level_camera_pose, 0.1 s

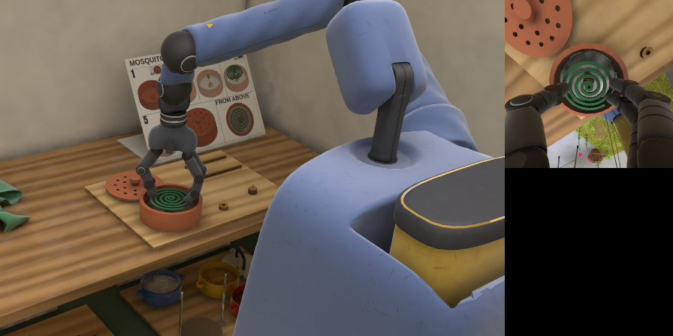R -122 827 1471, 1 100 0, 100 -1 -6, 68, tips 0 -46 177, 15 45 178, -15 44 178. Base. Camera 912, 4 45 89, 100 -9 0
R469707618501600500600499494068t500500500i500500500m500500500 B500500500

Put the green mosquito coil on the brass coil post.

R469708618501600500600499494053t500505499i500496499m500496499
